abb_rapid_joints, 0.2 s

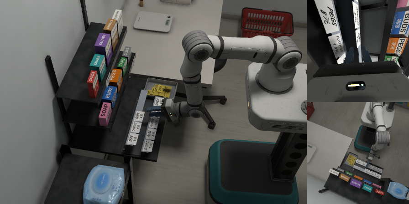R joints -19 67 123 24 -80 94, 603 94 69, 94 -10 -34, 34 -3 94, 26. Torso joints 585. Camera 487 1201 1446, 6 -65 -76, -100 -9 0
MoveAbsJ [-19.1,67.2,123.2,23.8,-79.8,94.1], vmax, fine, tool0;
g_MoveTo 26.0;
Set_torso [585.0];

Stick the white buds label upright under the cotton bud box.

MoveAbsJ [-19.1,67.7,120.0,26.0,-77.1,87.4], vmax, fine, tool0;
